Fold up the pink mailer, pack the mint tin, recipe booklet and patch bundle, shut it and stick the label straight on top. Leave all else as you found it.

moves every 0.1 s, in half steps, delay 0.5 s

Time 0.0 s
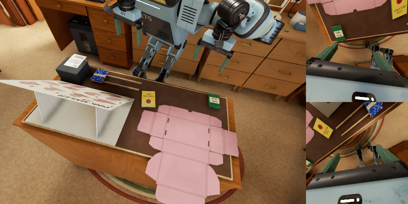C553 R478596415500600500419500558110e421553465 L568601382501600501418500558110e631575412

hold
R500494500e501512494 L500494500
R500478500e500524488 L502480502e499490496
R502462500498500500500e506526485 L500462500e497482494
R500454500e510520484 L500452498498500500500e495474493
R500462500e511510488 L500462500e498472498
R500474502e511506492 L500472500e502472502
R502476500e513510492 L500474500e502470502
R500484498502500500500e515518492 L500482500e503470504
R500498500e511520494 L500496500e503482504
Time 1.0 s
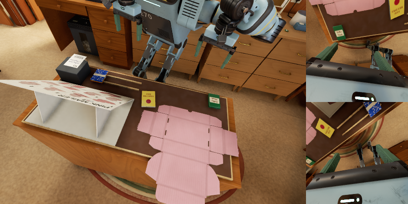C553 R478589415500600499419501558110e422558462 L568594382500600500418500558110e630572411

Le502496502
R500502500 Le500502498
Le497502496
hold
hold
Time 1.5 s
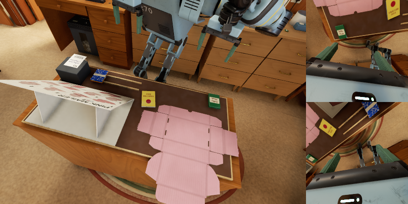C553 R478584415500600500419500558110e425561460 L568589382500600500418500558110e631565412

hold
hold
hold
hold
L500502498502498500500
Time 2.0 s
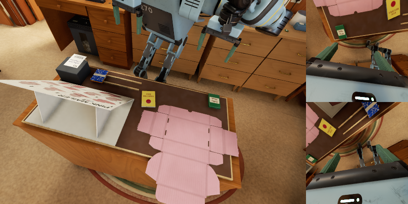C553 R478584415500600500419500558110e425562460 L568589382501600500418500558110e631565412

L500502498502498502500
L500502498
L498502498501498504500
L497502496
L497502496501498504500
L497504496501498504500
L497504496501498506500
Re500500502 L495504495501498506500e502510502
L495506495501498506500e502510500
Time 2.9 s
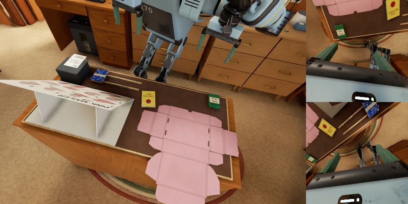C553 R478584415500600500419500558110e425562460 L568589381499600501418498557110e631565412

Re500500502 L493506495501498506500e500512502
L493506495501496508500e503508504
L493506495501496508500
Re500500502 L491508493501498508500e500510502
Re500500502 L489508493501498508500e500514500
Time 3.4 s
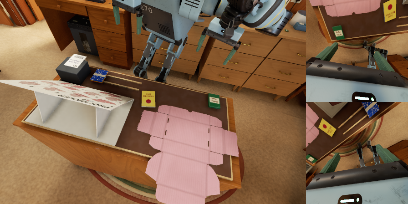C553 R478584415500600500419500558110e425562460 L567590380495600502417494555110e631566413

L489506491501496510500e498514502
L489508491501496510500e498514502
L487510494501498510500e498514500
L485508492502498512500e498512500
L483508492504498512500e496514499
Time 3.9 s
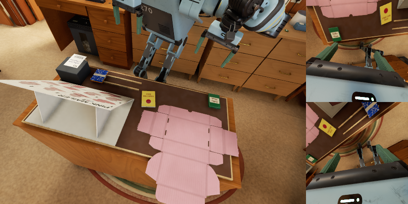C553 R478584415500600500419500558110e425561460 L565592379488599503416488553110e632568413

L481508491502498512500e495516497
L479508491502500512500e493516493
L477512491503500510500e495516495
L475508491502500512500e491514491
L473506492502500512500e493514493
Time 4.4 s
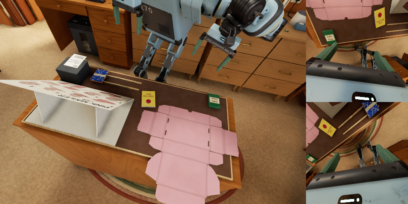C553 R478584415500600500419500558110e425561460 L561595376477597504416478550110e631573413

L471510492502500512500e491518491
L468502490502500512500e488512487
L469506492502500512500e488516489
L467506492502502512500e486514488
L464504491501502510500e484512484
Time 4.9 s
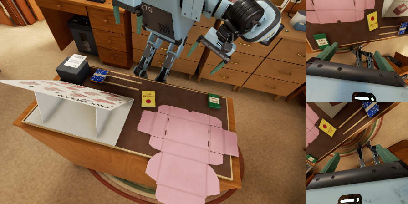C553 R478583414500600499419500558110e425561460 L555597374468595506419469550110e630576412

L462502491501502510500e481514482
L463502493501502510500e484510484
L463502493501502508500e484508484
L463502495503504508500e479508481
L465500495503504508500e479504481
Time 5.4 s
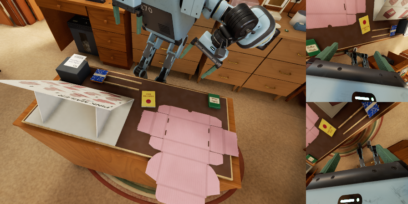C553 R478584415500600500419500558110e425561460 L545599372457590509423459550110e626580408

L467504494505502505500e479502481
L467502494504502501500e475502477
L467500496506504501500e470502476
L467502498506504499500e473498478
L469502498506504497500e473494478
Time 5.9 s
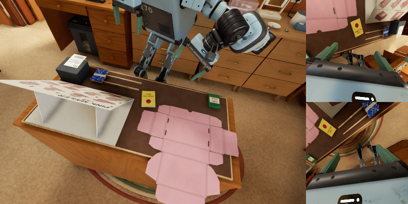C553 R478584415500600500419500558110e425561460 L536599370451587511428453551110e622582404

L469500498506504497500e470492476
L471498498503504495500e473488478
L473496498503506494500e468486476
L475494497501504494500e473484479
L475494497501504494500e475480481
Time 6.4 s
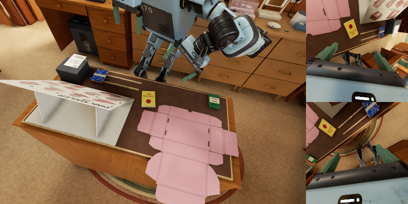C553 R478584415500600500419500558110e425561460 L527600369450585517430449551110e615582398

L477492495501504494500e473478481
L479492495499504492500e475476483
L483492496499502492500e480476487
L485492496499502492500e478476487
L487490494499502490500e480474489
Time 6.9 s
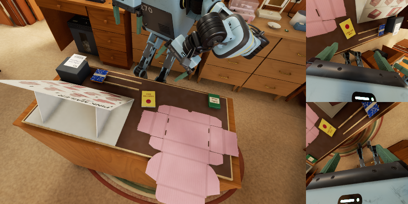C553 R478584415500600500419500558110e425561460 L519599369456587522430451552110e606578391

L489490493497500490500e483474490
L491488493497500492500e485476492
L493488493497500492500e483474492
L495490493497500492500e485474494
L495490493495500493500e485476494
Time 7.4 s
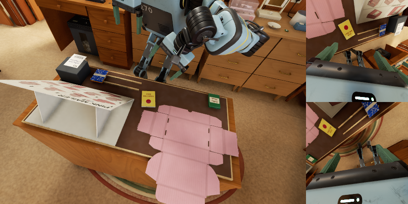C553 R478584415500600500419500558110e425561460 L514597368463590523428456554110e601573388

L497490492495500493500e485478494
L499490492497498492500e487478496
L499488494497498494500e494480499
L499492494497498494500e494480499
L501494494497498494500e494484499
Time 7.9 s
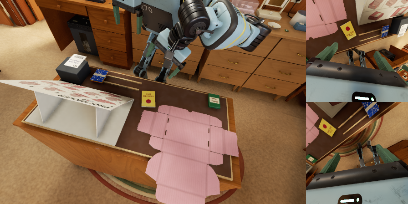C553 R478584415500600500419500558110e425561460 L512594365471593520425465556110e595565385

L501492494e496486499
L501494496497500496500e496490499
L499496496e496492499
L500496498e496494501
Le498496500
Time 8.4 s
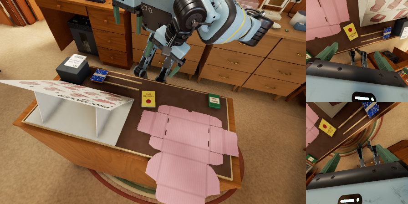C553 R478584415500600500419500558110e425561460 L512592364476596517423471556110e593560384

hold
hold
hold
B501503502
B502507505
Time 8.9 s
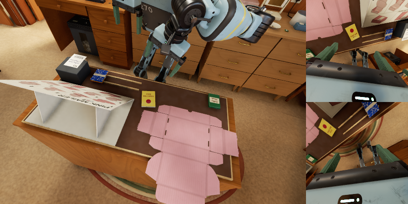C553 R478584415500600500419500558110e425561461 L512590363479596515422474556110e592557384

L502502498500498500500 B503511508
B504515510
B505519513
B505523516
B506526518
B507529520
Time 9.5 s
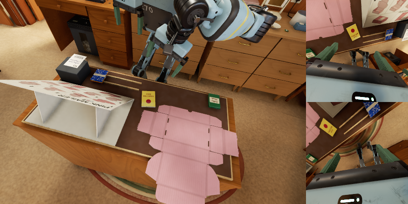C553 R480584413500600500418500557110e426561459 L514590361479596515421474555110e594557384

B508532522
B508534524
B509536525
B509537526
B509538527
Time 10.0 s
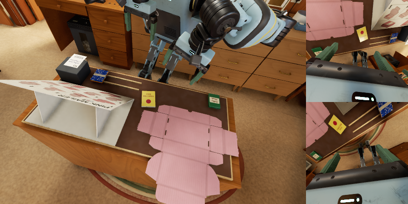C553 R494584402500600500415500553110e436561446 L531590352478597514418474550110e608557379

B509539527
B510539527
B510538527
B509538526
B509537525
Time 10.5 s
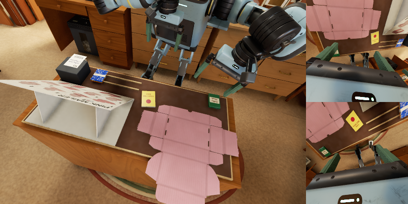C553 R520584383500600500410500544110e460561420 L562590338476596511413474541110e638558373

B508535524
B508532523
B507529521
B507527519
B506524517
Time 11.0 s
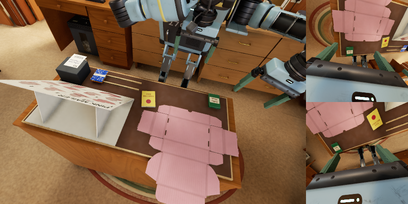C553 R547584368500600500406500535110e484561398 L593590327475596509409474533110e665558369

B505520514
B504516511
B503512508
L498498500 B502508506
hold
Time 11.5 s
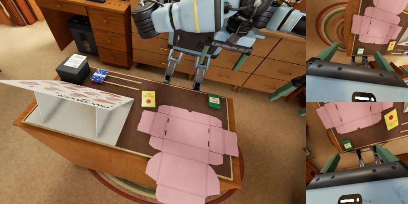C553 R567584359500600500404500528110e500561386 L616590321475596507407474526110e683558368

hold
hold
R505520491495510493500e484504502 L475516491501500504500
R514544482490522487460e474506502 L453536478501500508460
R518564471485532482460e464508503 L429554465504500512460
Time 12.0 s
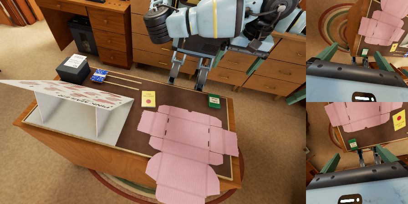C553 R577584355500600500403500524110e511561379 L627590319474596506406474523110e694557369

R519576465483538476460e464526503 L414564461504500514460
R521580463480540472460e466546505 L406562460502500516460
R523586462480542472460e475576508 L406566460502500516460
R525586462480544472460 L405568459502502516460
R525586462480542472460 L405568457502502516460
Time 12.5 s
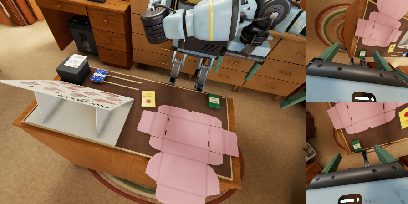C553 R579590353505600495406507534094e508561379 L620595316471595507407470523096e691558366

R521582463480540472470 L405568457504500516469
R517578465482538474500 L407566458502500514500
R513572476487528482500 L418566465502500512500
R508564485490518489500e502544512 L438566472501500510500
R503560494 L463566483
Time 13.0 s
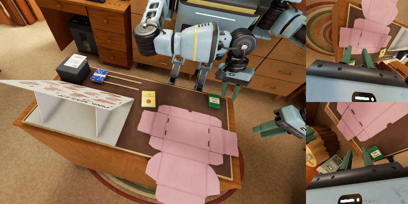C553 R585612342522593471431536563022e501575381 L595613306458590511413456522024e675567356

R502558498498504498500 L483568490499500504500e474530502
R502556500 L495566497
R500550500 L500560498
R500530500 L500538500
hold
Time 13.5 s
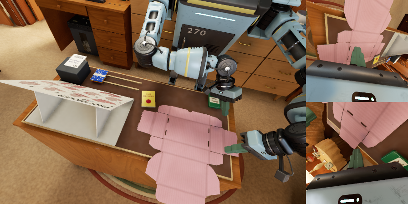C553 R588632335528584454456554572000e500592384 L574631297448584514418446521000e653579350

R500500500
hold
hold
hold
L502500498
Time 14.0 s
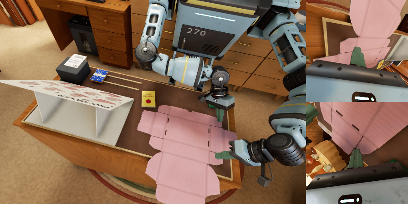C553 R588643335527584453457554572000e501600387 L573645296447584514419445521000e648586350

hold
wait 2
R500516498 L500516500
R500532498e501510506 L498532500
R500542498e503512506 L498542500
R499536496 L498536498
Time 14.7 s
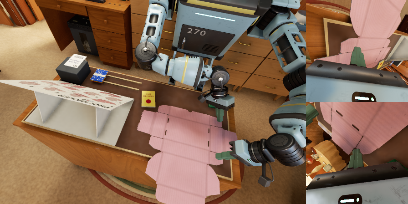C553 R588643335527584453457554572000e501600387 L573644296447584514419446521000e648586350

R500524498 L500524500
R500516498
hold
hold
R492516503502494500500 L508514499502494498500
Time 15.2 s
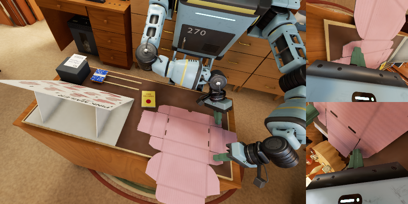C553 R588650335527584453457554572000e501602388 L573651296447584514419445521000e646589351

R483516506502486500500 L516516500502490498500
R467518513502482502500 L524516501500486498500
R454518516503480506500 L531516506499484496500
R442520518505480505500 L534518510501482496500
R436520517505478505500e438486517 L528518516503482495500
R429520516505478505500e436482519 L519518522501484496500
